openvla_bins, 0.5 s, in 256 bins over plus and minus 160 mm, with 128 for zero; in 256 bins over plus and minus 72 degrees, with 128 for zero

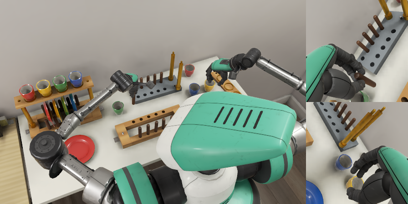R 274 -91 1280, -2 60 80, -80 -49 35, 26, tips 15 26 124, 24 67 125, 6 67 125, -10 40 66, -22 39 59. L -85 -36 1238, -1 60 80, -12 79 -60, 4, tips 15 -38 124, 25 -59 126, 6 -54 125, -10 -41 57, -21 -41 52. Base. Camera 1946, 2 -60 -80

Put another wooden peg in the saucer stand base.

128 128 128 128 128 128 68 128 128 128 128 128 128 128 128 128 128 128 128 128 128 128 128 177 112 128 128 128 0 128 128 128 128 128 128 128 128 128 127 126 126 128 127 128 128 128 128
